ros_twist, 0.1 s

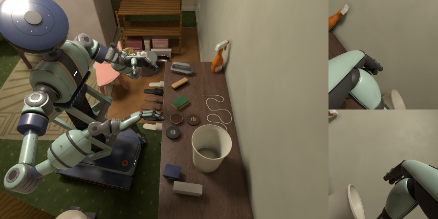R 604 -261 300, 82 -4 -57, 44 67 59, 96, tips 15 -12 123, 21 106 124, 4 106 125, -13 107 122. L 497 36 329, 65 -76 -3, -75 -64 14, 96, tips 15 12 123, 21 -106 124, 4 -106 125, -13 -107 122. Camera 769 -703 1043, -15 59 -80, 98 21 -3

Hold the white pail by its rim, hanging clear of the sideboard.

right_twist: {linear: {x: -0.054, y: -0.022, z: -0.152}, angular: {x: 0.49, y: 0.94, z: -0.33}}
right_gripper: {position: 0.096}
right_thumb: {thumb_x: 0.000, thumb_y: 0.000, thumb_z: 0.000}
right_index: {index_x: 0.000, index_y: 0.000, index_z: 0.000}
right_middle: {middle_x: 0.000, middle_y: 0.000, middle_z: 0.000}
right_ring: {ring_x: 0.000, ring_y: 0.000, ring_z: 0.000}
left_twist: {linear: {x: 0.000, y: 0.000, z: 0.000}, angular: {x: 0.00, y: 0.00, z: 0.00}}
left_gripper: {position: 0.096}
left_thumb: {thumb_x: 0.000, thumb_y: 0.000, thumb_z: 0.000}
left_index: {index_x: 0.000, index_y: 0.000, index_z: 0.000}
left_middle: {middle_x: 0.000, middle_y: 0.000, middle_z: 0.000}
left_ring: {ring_x: 0.000, ring_y: 0.000, ring_z: 0.000}
